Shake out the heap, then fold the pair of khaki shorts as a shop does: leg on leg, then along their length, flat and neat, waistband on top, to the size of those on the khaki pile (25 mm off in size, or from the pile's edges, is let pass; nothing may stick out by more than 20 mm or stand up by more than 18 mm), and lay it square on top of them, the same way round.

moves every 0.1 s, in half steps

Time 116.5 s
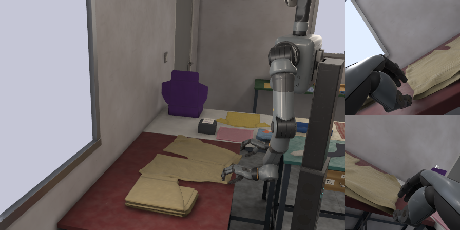C518 R619715733442577527439437548028t517524624i526569624m506569624r485569621e672616748 L580715650441576527575564483028t517476624i526431625m506431624r485431621e618619584

R517436509e509462558 L503436480
R514422512e512452564 L503422480
R513424510e512454555 L500424483
R507454507 L499454490500500500500
R501484504501500501500 L500484497
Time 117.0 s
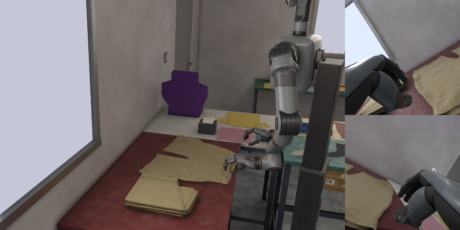C518 R622698735442577527439437548028t517524624i526569624m506569624r485569621e675605762 L580698645442577527576563483028t517476624i526431625m506431624r485431621e616609569

hold
hold
hold
hold
L499500501
L493498510503504500500
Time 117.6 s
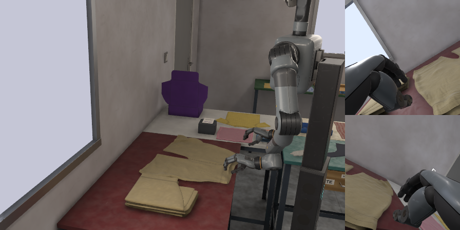C518 R622698735442577528439437548028t517524624i526569624m506569624r485569621e675605762 L580698645442577527575564483028t517476624i526431625m506431624r485431621e616610569

L483492525508510500500
L472486541516516499500e482500501
L462482556520524498500e476500501
L455474568521530496500e467498501
L452466580524538496500e458498502
